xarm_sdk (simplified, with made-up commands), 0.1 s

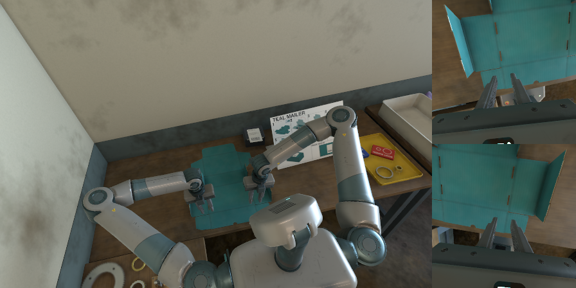R 446 -29 78, 0 10 -99, -2 -99 -10, 35. L 451 206 77, 0 -10 -99, -3 -99 10, 35. Base. Camera -151 153 1101, 71 -5 -71, -17 -98 -11
right.set_servo_cartesian([445.8, -29.3, 78.2, -174.1, -0.1, -1.1])
right.set_gripper_position(234)
left.set_servo_cartesian([450.8, 205.7, 77.5, 174.1, -0.2, -1.5])
left.set_gripper_position(235)
base.move(0.0, 0.0, 0.0)

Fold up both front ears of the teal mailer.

right.set_servo_cartesian([427.2, -72.7, 56.7, -174.1, 0.0, -1.1])
right.set_gripper_position(194)
left.set_servo_cartesian([434.0, 250.7, 56.4, 174.0, 0.0, -1.5])
left.set_gripper_position(192)
